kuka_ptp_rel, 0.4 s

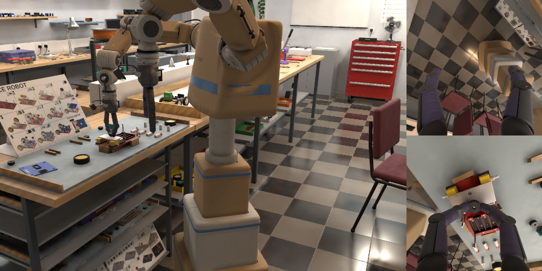R joints 99 29 -128 93 -56 5 -141, 404 -272 80, 0 0 -100, 42 -91 0, 17, tips 0 -17 145, 0 16 146. L joints 141 46 -124 129 -74 29 -104, 304 312 299, 0 0 -100, 0 -100 0, 126, tips 0 75 146, 0 -74 147. Torso joints 610. Base. Camera 407 1311 588, -23 -92 -32, -97 24 2

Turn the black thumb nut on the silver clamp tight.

R: PTP_REL {A1 -4.74, A2 2.33, A3 8.93, A4 -1.35, A5 -6.96, A6 -3.30, A7 44.79}
R: GRIP(1.8)
